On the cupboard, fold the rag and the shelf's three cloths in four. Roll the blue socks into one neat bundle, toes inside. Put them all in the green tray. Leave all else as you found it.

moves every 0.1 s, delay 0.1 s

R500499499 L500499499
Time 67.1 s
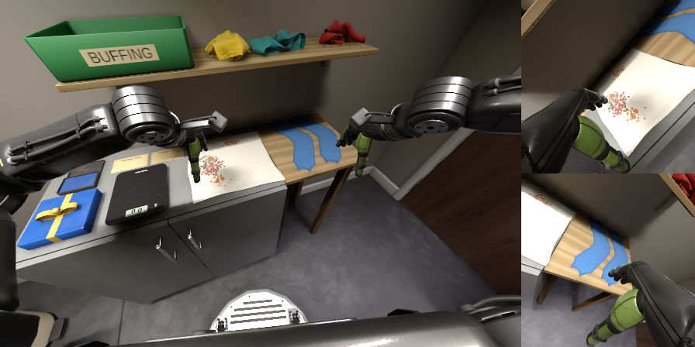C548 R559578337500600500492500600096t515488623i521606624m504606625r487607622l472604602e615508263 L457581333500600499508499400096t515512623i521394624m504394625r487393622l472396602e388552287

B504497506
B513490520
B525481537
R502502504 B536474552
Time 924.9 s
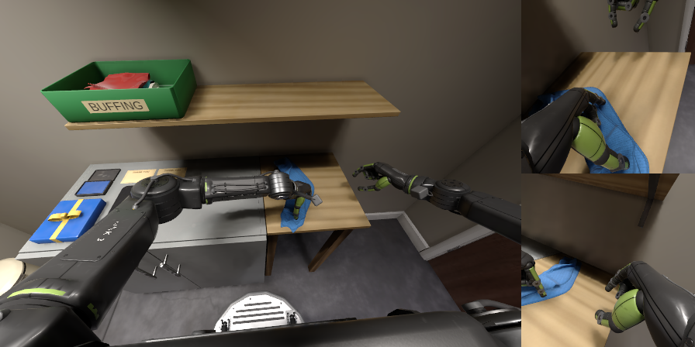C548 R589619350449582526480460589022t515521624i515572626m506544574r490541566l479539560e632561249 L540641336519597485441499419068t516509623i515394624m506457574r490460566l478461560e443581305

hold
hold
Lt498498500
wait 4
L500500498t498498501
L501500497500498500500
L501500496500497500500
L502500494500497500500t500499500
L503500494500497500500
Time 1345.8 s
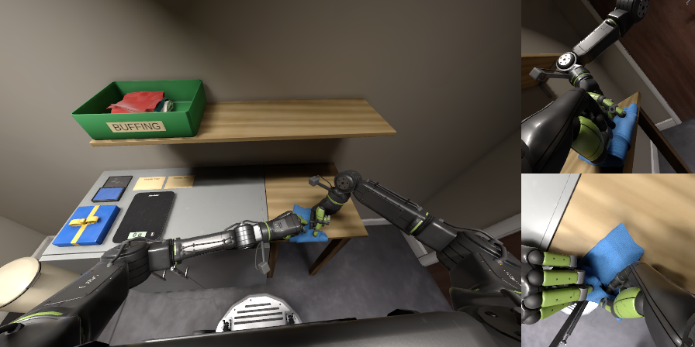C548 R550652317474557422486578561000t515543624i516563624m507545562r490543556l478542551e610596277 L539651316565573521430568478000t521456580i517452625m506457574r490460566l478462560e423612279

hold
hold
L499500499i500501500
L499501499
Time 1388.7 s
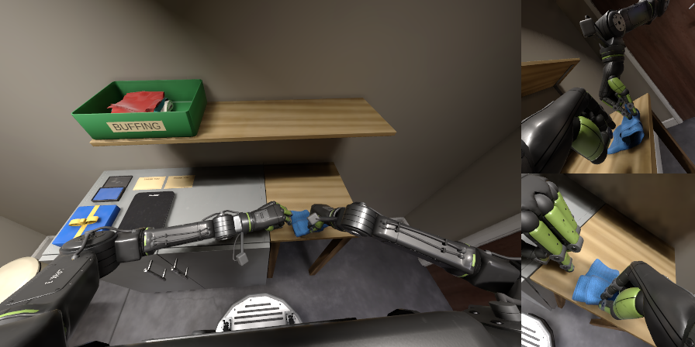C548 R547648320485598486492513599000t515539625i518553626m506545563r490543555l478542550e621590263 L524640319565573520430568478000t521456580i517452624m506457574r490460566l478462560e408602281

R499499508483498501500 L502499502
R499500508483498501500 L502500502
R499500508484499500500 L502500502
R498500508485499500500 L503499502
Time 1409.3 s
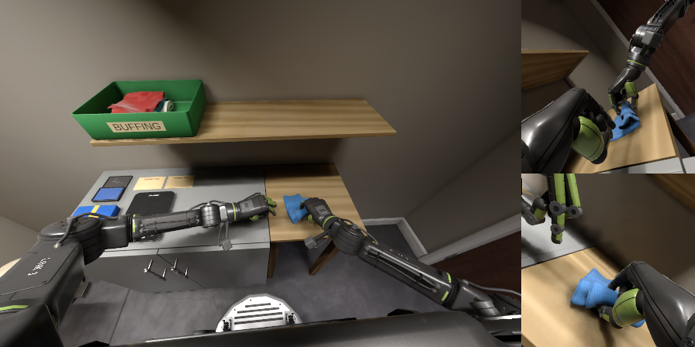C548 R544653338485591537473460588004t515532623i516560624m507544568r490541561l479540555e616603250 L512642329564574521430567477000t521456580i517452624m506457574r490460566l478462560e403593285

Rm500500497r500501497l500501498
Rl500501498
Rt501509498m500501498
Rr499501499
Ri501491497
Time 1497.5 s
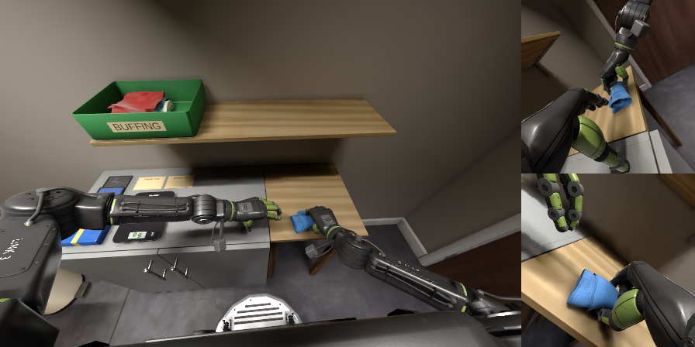C548 R548654329490594534482465592012t516527623i516565625m507543566r490541558l479540553e618600246 L504641319536593510411537474096t515512623i521399626m504394625r488394621l472398604e398575291

R500499499502500500500t500503500i500497500
Rm500500501r499500501l500500501
Rm500500503r500499502l500500502
Ri500498500r500499503l500499503
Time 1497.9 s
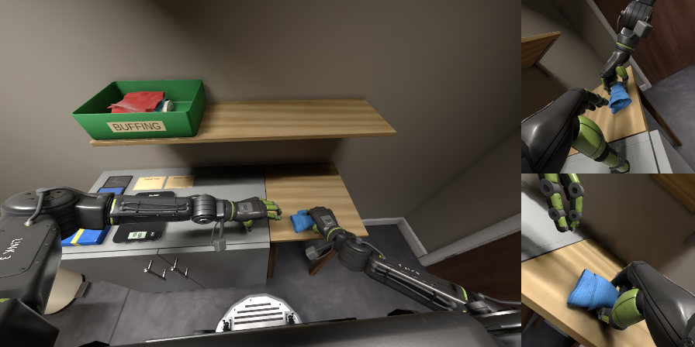C548 R548654329490593536482462591011t516528624i515565625m507544566r490542558l479541553e618601245 L504641319536593510411537475096t515512623i521399626m504394625r488394621l472398604e398575291

Rt499501500i500499500m500500503r500499503
Rm500500503r500500503l501499502
hold
Rt500503499i500497499m499500502r500500502l500500502
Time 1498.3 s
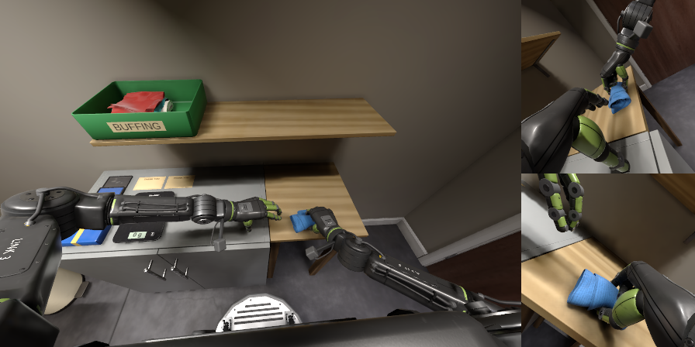C548 R548654329490593536482462591011t515528624i515565626m507544570r490541563l479539556e618601245 L504641319536593510411537475096t515512623i521399626m504394625r488394621l472398604e398575291

R500498499t501507498i501492498r499500500l500501500
R500497499t501511497i502488497m500500497r500500497l500501498
R499497499t501510498
Rm500500497r500500497l501501498
Rt500509498m500500497r500500497l501501498
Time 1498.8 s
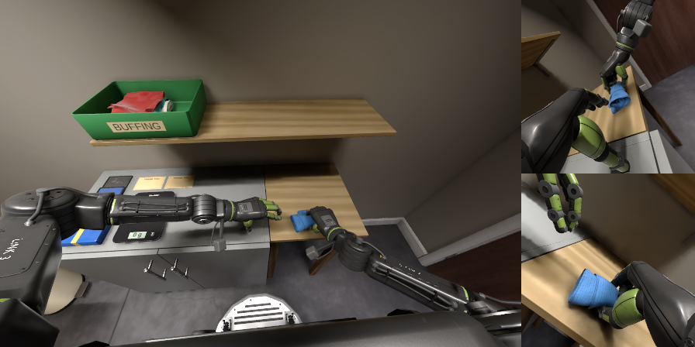C548 R548653329490593536482462591006t516531623i516561625m506544568r490541561l478540555e618600245 L504641319536593510411537475096t515512623i521399626m504394625r488394621l472398604e398575291

Ri501491497m500500497l500501498
Rt500510497m500500497r500501497l500500498
Rm500501498l500500498
Rm500501498
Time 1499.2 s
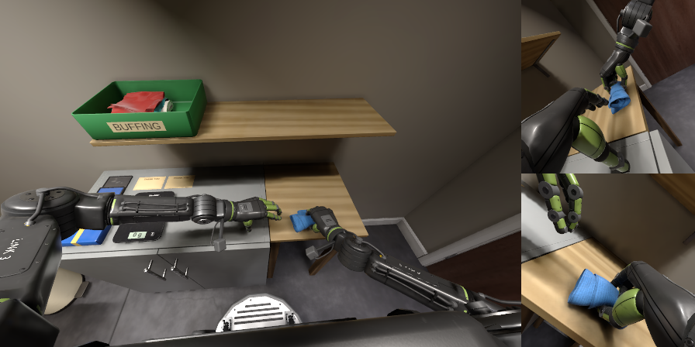C548 R548653329490593536482463591005t516532624i516561625m507544564r490541557l478541553e618600245 L504641319536593510411537474096t515512623i521399626m504394625r488394621l472398604e398575291

Rt500509498r500501499l500501499
hold
Rr499501499
hold
Rt500510497i501490497
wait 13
Lt509495502i501492497m500499500
Lt540470500i502481492m500491499r499495499l499497498
Lt558440485i504465479m500475493r498486494l496492495
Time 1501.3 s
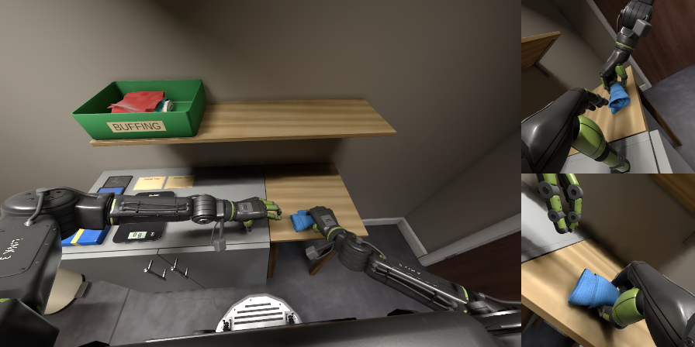C548 R548653329490593536482463591006t516532624i515561625m507545563r489543556l478542551e618600245 L504641319536593510411537474096t518511623i521398625m504394625r488394621l472398604e398575291

Lt545417464i505466475m500463484r497474486l492486489
Lt502416454i504480483m500467481r496471481l490483486
Lt480444467i502491491m500483488r497482487l492487487
Lt484476485m500493494r498492493l495491490
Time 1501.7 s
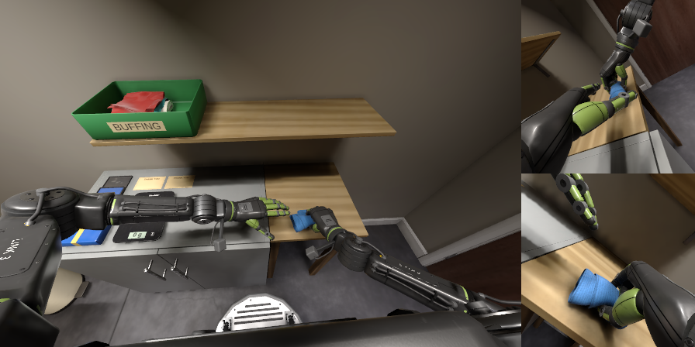C548 R548653329490593536482463591006t516532624i515561625m507545563r489543556l478542551e618600245 L504641319536593510411537474062t580438599i525363605m504360614r485372611l467389598e398575291

Lt491494497i498504504m500501501l498497496
Lt497508506i492530522m499531518r501513509l499500499
Lt491522512i491562529m500577515r503556519l503529515
Lt482535510i494579517m502596476r506591492l511567505
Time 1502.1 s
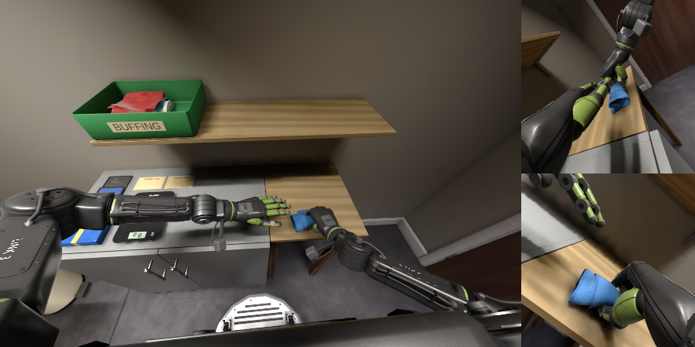C548 R548653329490593536482463591006t516532624i515561625m507545563r489543556l478542551e618600245 L504641319536593510411537474028t559400577i525362603m504352607r482359602l461380589e398575291

Lt470542499i499563503m503568455r506577457l515574474
Lt473534493m502526462r504539453l511545458
Li500510498l506511469
Lt493507497i500502500m500501494l503501489
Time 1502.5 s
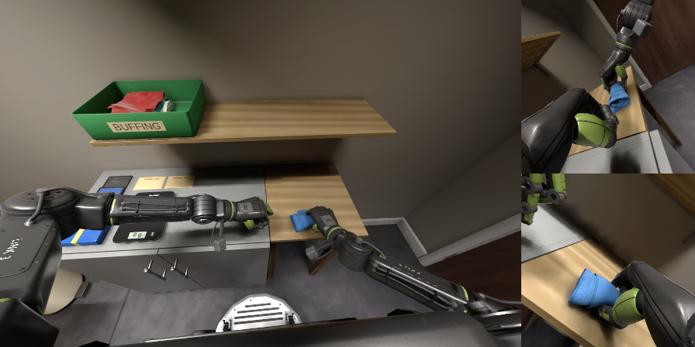C548 R548653329490593536482463591006t516532624i515561625m507545563r489543556l478542551e618600245 L504641319536593510411537474000t530447585i517449625m506456582r490459577l475461573e398575291

Lt497502498i500502500m500500495r500500494l501500495
R500499500499500500500 L500499499t498502498
R500498500497500499500 L501498499t499501499
R499497501494500499500 L502498500501500499500
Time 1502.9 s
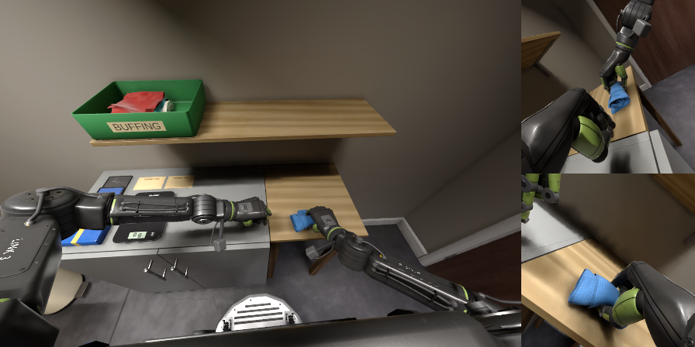C548 R548653329490593536482463591006t516532624i515561625m507545563r489543556l478542551e618600246 L504641319536593510411537474000t522455581i517452625m506457575r490460568l478462561e399575291

R499497503491500499500 L503498500501500498500
R499497504488500498500 L505499501501500497500
R499497504486500497500 L506498501501500496500
R499497504485500497500 L507498501501500496500
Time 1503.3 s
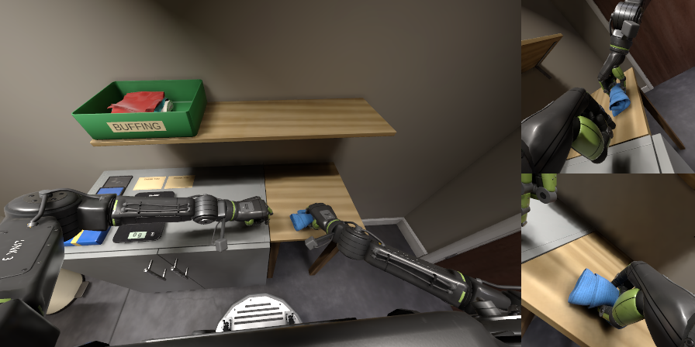C548 R548653330492597523482476595006t516532624i515561625m507545563r489543556l478542551e619598252 L506641320538592511412540475000t521455581i517452624m506457574r490460566l478461560e399577291

R499497504484500498500 L507497502501500496500
R499497503485500498500 L508497502501500496500
R499498503485500497500 L509497501501500496500
R499498503486500497500 L510497501502500495500
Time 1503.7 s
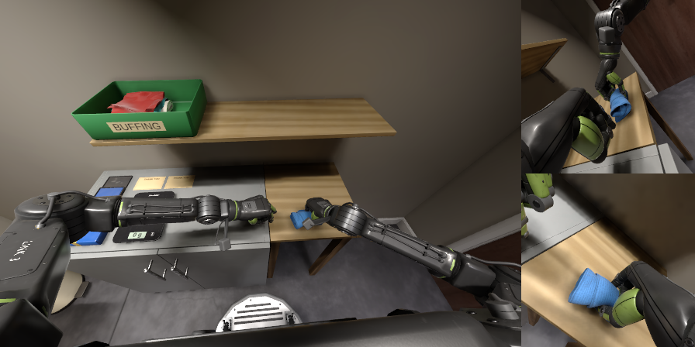C548 R548652331495600500482499598005t516532624i516561625m507545563r489543556l478542551e618597262 L509640321544589512414545475000t521455581i517452624m506457574r490460566l478461560e401579291

R499499503486500498500 L509497502502500495500
R499499503486500498500 L509498502502500495500
R498499503485500497500 L509497502502500495500
R499500503485500496500 L509497502501500495500
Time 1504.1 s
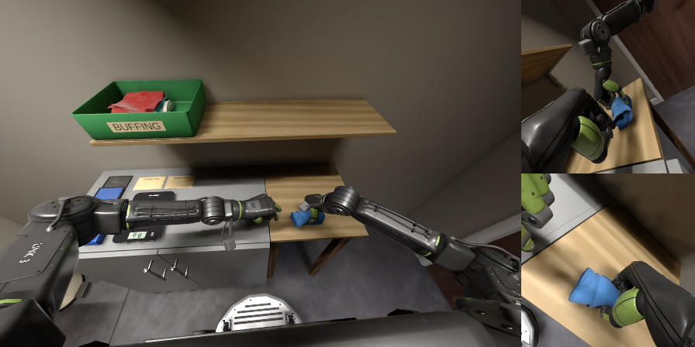C548 R548652332498598478482521596005t515532624i516561625m507545563r489543556l478542551e613597271 L514639322550585514418552477000t521455581i517452624m506457574r490460566l478461560e403583291

R499500503485500496500e486499523 L509497502501500495500
R499500503485500497500 L508498501501500496500
R499500503486500497500 L507498500501500497500
R499499502488500497500 L505497501501500497500
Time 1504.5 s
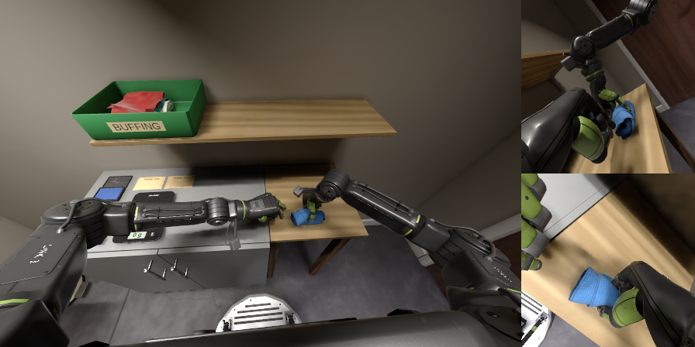C548 R547652332503589455483544588005t515532624i516561624m507545563r489543556l478542551e607597280 L518638324556582515422558478000t521455581i517452624m506457574r490460566l478461560e406586291

R499499501490500498500 L504497501501500497500
R499500500493500498500 L503498500501500498500
R499499500495500498500 L503499499
R499499499497500499500
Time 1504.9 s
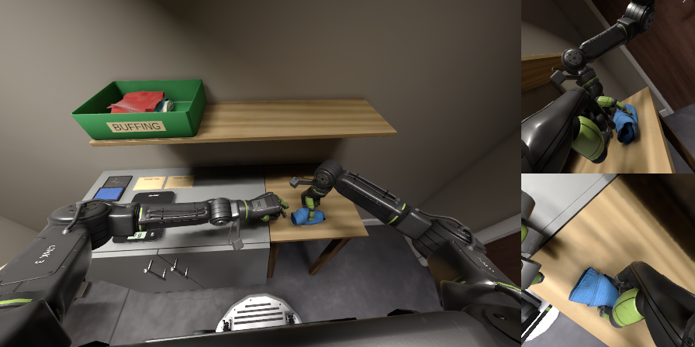C548 R547652332506581442485558580005t515532624i516560624m507545563r489543556l478542551e602598286 L521638324559579516424561478000t521455581i517452624m506457574r490460566l478461560e407588291

hold
hold
L502499499
L506500500
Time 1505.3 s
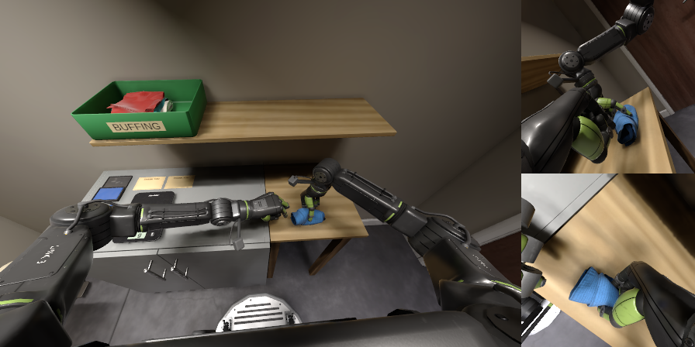C548 R547652332506580440485560578005t515532624i516560624m507545563r489543556l478542551e601598287 L521638324559579517424561478000t521455581i517452624m506457574r490460566l478461560e407588291

L511500500500500499500
L514501500
L517502501
L517502502
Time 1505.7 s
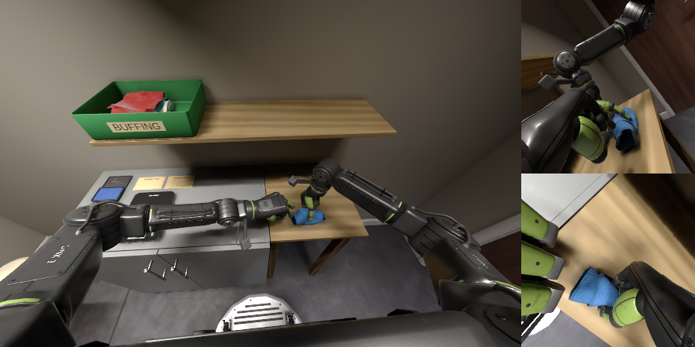C548 R547652332506580440485560578005t515532624i516560624m507545563r489543556l478542551e601598287 L527638325560579516424562478000t521455581i517452624m506457574r490460566l478461560e411591292

L515502501
L513502501
L510503501
L507504501
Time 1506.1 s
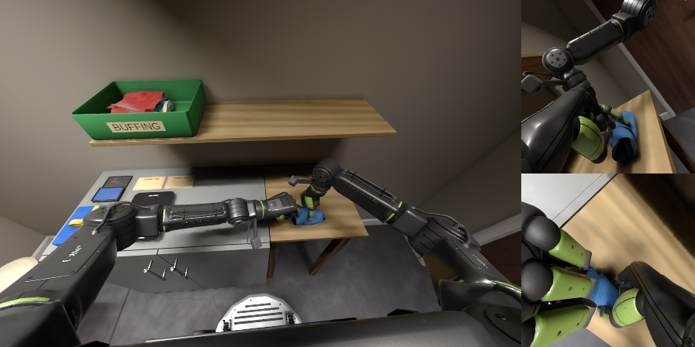C548 R547652332506580440485560578005t515532624i516560624m507545563r489543556l478542551e601598287 L533640326559579516424562478000t521455581i517452624m506457574r490460566l478461560e418594293

L506505502501500500500
L505506502
L504506502
L502506502
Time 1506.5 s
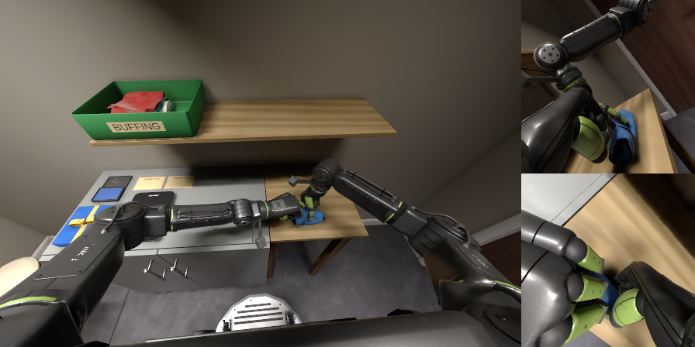C548 R547652332506580440485560578005t515532624i516560624m507545563r489543556l478542551e601598287 L536643327559579517424562479000t521455581i517452624m506457574r490460566l478461560e422595294

L500506502
L500506501
L499508500
L499508500
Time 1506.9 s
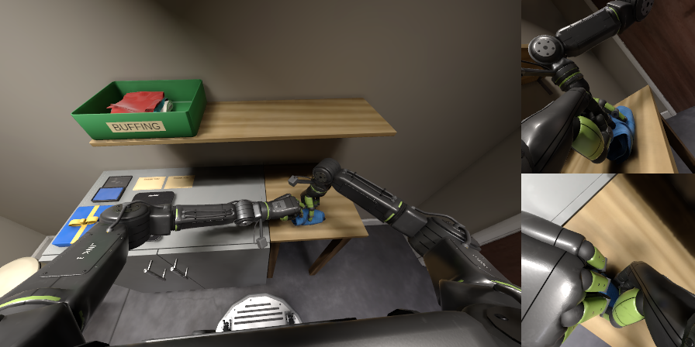C548 R547652332506580440485560578005t515532624i516560624m507545563r489543556l478542551e601598287 L537646329560579517424562479000t521455581i517452624m506457574r490460566l478461560e424595295

L499508501
L500507501
L500507500
L499505500
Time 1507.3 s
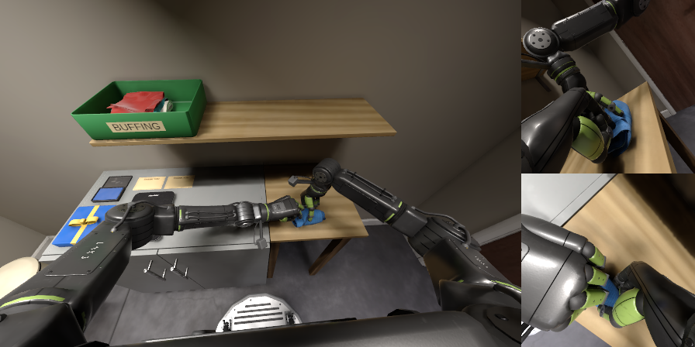C548 R547652332506580440485560578005t515532624i516560624m507545563r489543556l478542551e601598287 L537650329559579517424562479000t521455581i517452624m506457574r490460566l478461560e426595295

L499504500
L499502499
hold
L499500499
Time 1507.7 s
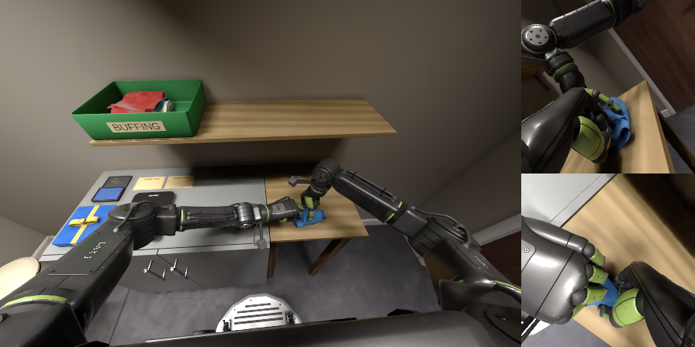C548 R547652332506580440485560578005t515532624i516560624m507545563r489543556l478542551e601598287 L537652330560579517424562479000t521455581i517452624m506457574r490460566l478461560e427595295

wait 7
Li500501499
hold
Li501503499
Li501505499
Li501506498
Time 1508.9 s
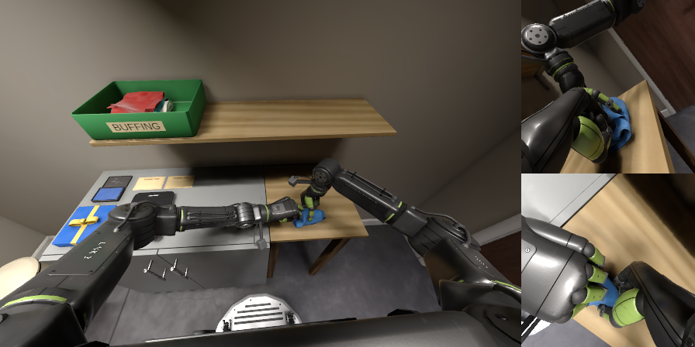C548 R547652332506580440485560578005t515532624i516560624m507545563r489543556l478542551e601598287 L537652330559579517424562479000t521455581i517453623m506457574r490460566l478461560e427595295

Li500503499
Li500501499
Li500499500
hold
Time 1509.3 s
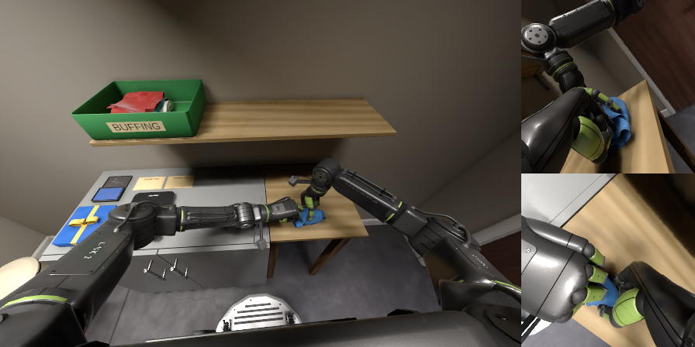C548 R547652332506580440485560578005t515532624i516560624m507545563r489543556l478542551e601598287 L537652330559579517424562479000t521456580i518458622m506457574r490460566l478461560e427595295

hold
R500498499
hold
R499497498
R499497497 Li500501499
R500496497t501506499i501495499m500500502r500499502l501499501
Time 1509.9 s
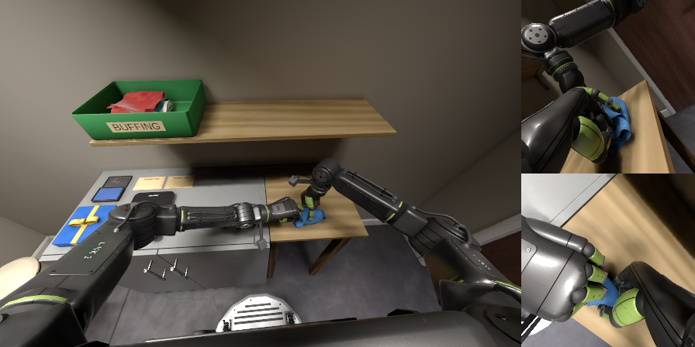C548 R547651332506580440485560578005t515532624i516560624m507545563r489543556l478542551e601598287 L537652330559579517424562479000t521456581i518457623m506457574r490460566l478461560e427595295

R500496496t500498500i500503500m500499507r501498507l501499503 Li500502499
R499496496t500493501i500508501m500500507r500499506l501498504
R499496497t499493500i499507500m500499508r500499503l501498506 Li500502499
Rt500489500i500510500r500500502 Li499498501
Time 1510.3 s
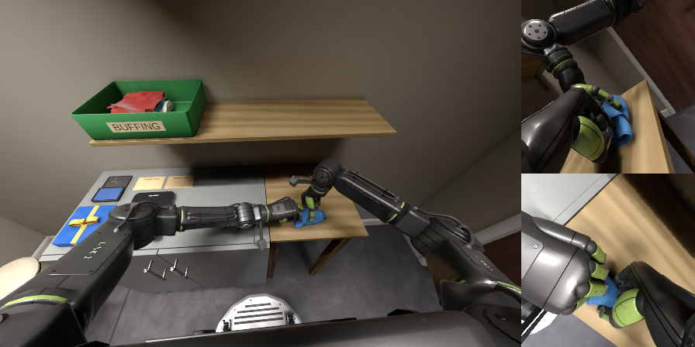C548 R547650331506580440485560579011t515529624i516566625m507544568r490541561l479541554e602597286 L537652330559579517424562479000t521456581i518458621m506457574r490460566l478461560e427595295

R500497498t500494500i500506500r500500502l500499504 Li499494503
R500497499501499501500t500495500i500508500m500500502r500500502l500500502 Li499494503
R499497501503500501500t500496500i500504500r500500502 Li499496502
R499497502505500501500i500502500r500500502
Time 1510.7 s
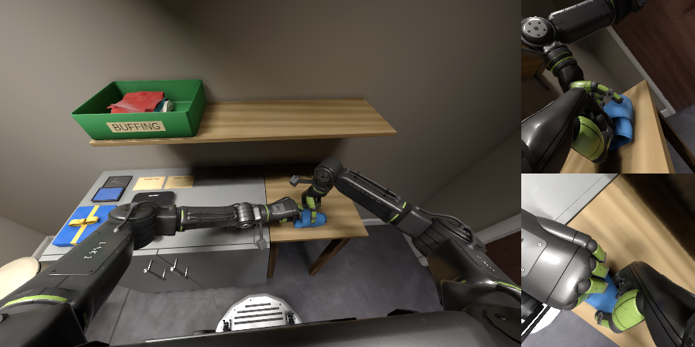C548 R547649331506580441484560579025t515520624i515576625m507543573r490541564l479539559e602597286 L537652330559579517424562479000t521456581i518454624m506457574r490460566l478461560e427595295

R500497502507500501500t500496500i500501500
R500498503508500501500i500501500
R500498502509500502500t500496500i500503500
R500497501509500502500
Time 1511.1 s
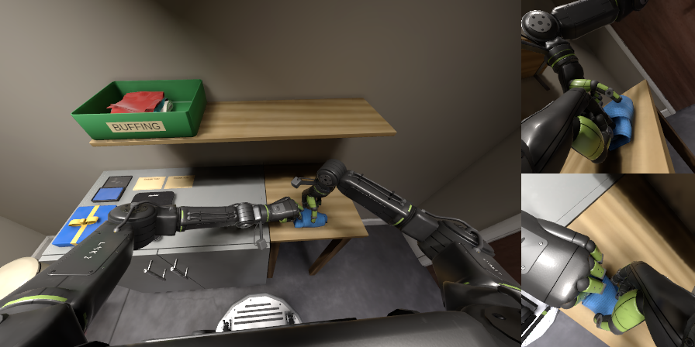C548 R548649332505585447484553583030t515516624i515578625m507543574r490541566l479539560e605597284 L537652330559579517424562479000t521456581i517452625m506457574r490460566l478461560e427595295

R500497500509500502500t500496500i500504500
R500498499510500502500t500497500
R500499497511500502500t500495500i500505500
R500498496511500502500
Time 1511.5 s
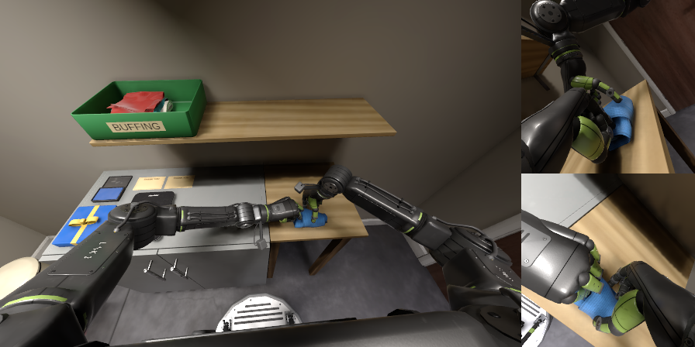C548 R548649334502592461482538591037t515511624i515583625m507543574r490541566l479539560e609596279 L537652330559579517424562479000t521456581i517452625m506457574r490460566l478461560e427595295

R500498496511500503500t501495500i500505500
R500498495512500503500
R500499495512500502500t500495500i500504500
R500499495511500502500i500503500
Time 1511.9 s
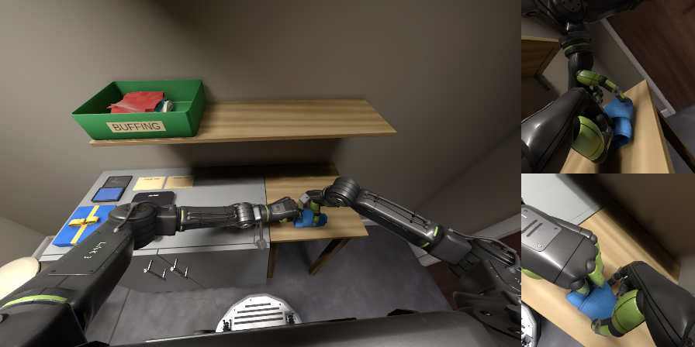C548 R548649333499597476481524595044t515506625i515588625m507543574r490541566l479539560e614596272 L537652330559579517424562479000t521456581i517452625m506457574r490460566l478461560e427595295

R499499495510500502500t500497500i500503500
R499499495510500502500
R499500496510500501500t500498500i500502500
R499502496510500501500
